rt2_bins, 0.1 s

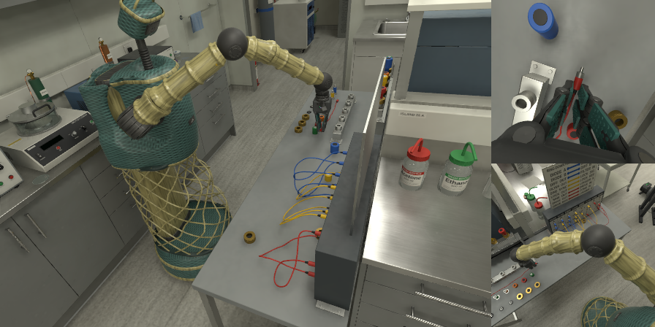R 810 184 72, 1 -3 -100, -100 9 -1, 12. Camera 915 -1163 875, -30 74 -60, 95 28 -12

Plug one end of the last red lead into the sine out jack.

0 129 112 140 128 127 139 255
